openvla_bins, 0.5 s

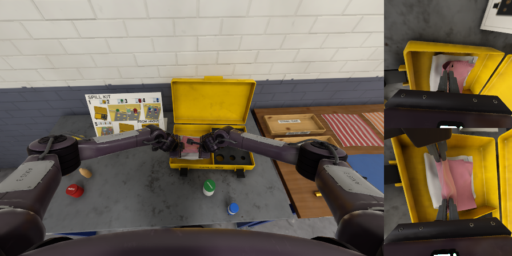R 46 121 828, -19 27 94, 9 -95 29, 4. L -64 119 829, 21 28 94, -7 -95 30, 3. Base. Head 0 52. Camera 798, 0 -62 -79

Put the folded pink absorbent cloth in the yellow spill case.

128 150 138 124 128 128 15 128 150 138 125 130 129 0 128 128 128 128 128
